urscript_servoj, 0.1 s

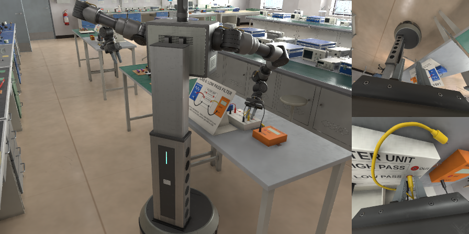R joints 70 40 -121 82 -70 24 -39, 309 -360 67, -65 13 -75, -20 -98 0, 22. L joints 42 119 -58 122 -70 38 -4, 178 531 372, -11 -43 -90, 97 -26 1, 30. Torso joints 916. Base. Camera -1416 -629 838, 83 38 -42, 41 -91 -1
servoj([1.2214, 0.6924, -2.1140, 1.4308, -1.2130, 0.4117, -0.6807]) # right
rq_move(205) # right
servoj([0.7401, 2.0683, -1.0066, 2.1328, -1.2263, 0.6607, -0.0636]) # left
rq_move(186) # left
set_torso([0.916])
set_base([0.000, 0.000, 0.0000])

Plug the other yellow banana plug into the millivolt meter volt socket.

servoj([1.2425, 0.6992, -2.1077, 1.4463, -1.2315, 0.4084, -0.6597]) # right
set_base([0.000, 0.000, 0.0003])
